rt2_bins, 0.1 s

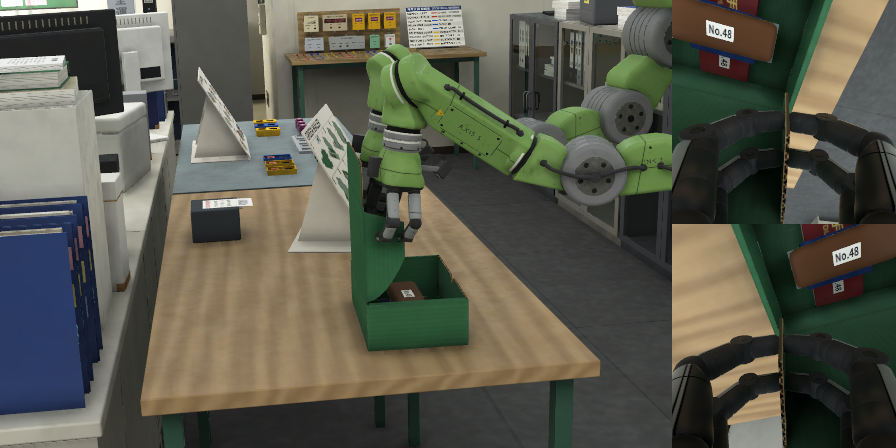R 640 -105 174, 16 -4 -99, 25 97 0, 0, tips 18 -8 130, 18 6 130, -18 6 130, -18 -8 130. L 638 100 175, 16 4 -99, -26 97 0, 0, tips 18 8 130, 18 -6 130, -18 -7 130, -18 8 130. Base. Camera 814 1576 605, -6 -96 -26, -100 7 -4

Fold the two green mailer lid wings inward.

0 127 128 127 128 128 130 255 128 125 131 128 132 132 128 132 132 128 124 132 128 128 127 128 128 125 255 128 131 131 128 124 133 128 124 132 128 132 133 128 128 128
